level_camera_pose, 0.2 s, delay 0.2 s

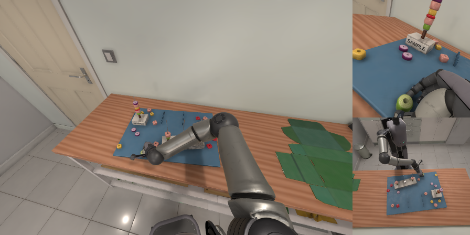R -187 611 321, -50 86 -2, -4 0 100, 14, tips 13 21 104, 13 58 105, 5 37 62, -8 34 55. Base. Camera 637, 0 72 70, 100 0 0
R453653330450586498496500600014t500500500i500500500m500500500r500500500 B500500500

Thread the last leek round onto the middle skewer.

R454649330450586498496500600000t500506499i500494499
